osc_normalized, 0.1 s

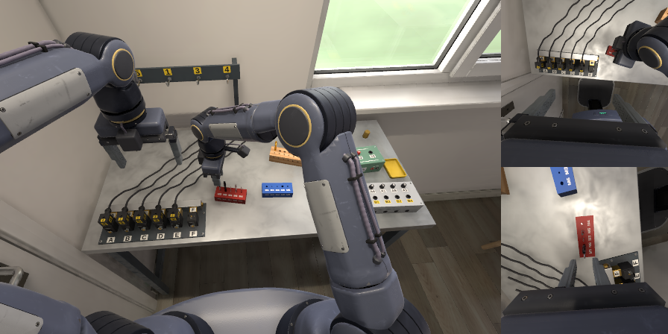R 510 61 102, 0 0 -100, -98 19 -1, 30. L 403 182 332, 0 0 -100, 0 -100 0, 110. Camera 48 -5 746, 61 -5 -79, -8 -100 0

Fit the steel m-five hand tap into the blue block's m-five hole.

[-0.001, -0.001, -0.031, 0.000, 0.000, 0.000, 0.46, 0.000, 0.000, 0.000, 0.000, 0.000, 0.000, -1.00]
